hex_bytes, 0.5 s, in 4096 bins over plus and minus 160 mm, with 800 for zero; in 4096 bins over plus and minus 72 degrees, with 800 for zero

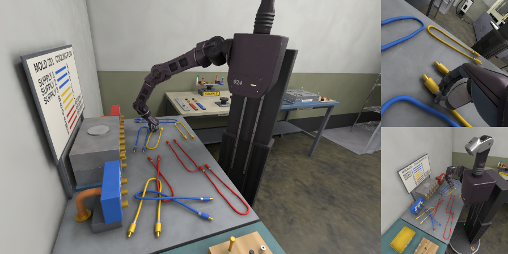R -209 559 1057, -12 99 6, 99 12 8, 9, tips 12 24 105, 20 50 105, 5 41 105, -8 34 56, -18 33 50. Base. Camera 572, 3 44 90, 100 -7 0

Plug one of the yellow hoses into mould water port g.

800800800800800800FFF82093A7767E37677C87F57A37B38018027DB80880D7D1800800800
